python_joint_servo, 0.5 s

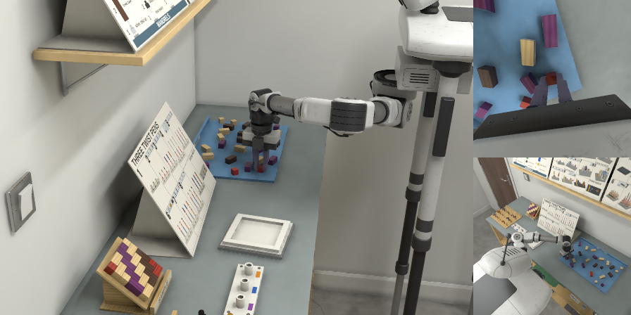R joints -73 105 94 124 79 79 51, 631 77 890, -1 0 -100, -98 18 1, 19. Torso joints 604. Base. Camera 394 1886 1780, 16 -89 -43, -98 -18 1
arm.servo_j([-1.274, 1.837, 1.634, 2.160, 1.375, 1.380, 0.889])
arm.gripper.move(0.019)
torso.move(0.604)
base.move(0.000, 0.000, 0.000)

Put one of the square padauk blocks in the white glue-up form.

arm.servo_j([-1.289, 1.868, 1.576, 2.152, 1.317, 1.413, 0.897])
arm.gripper.move(0.000)
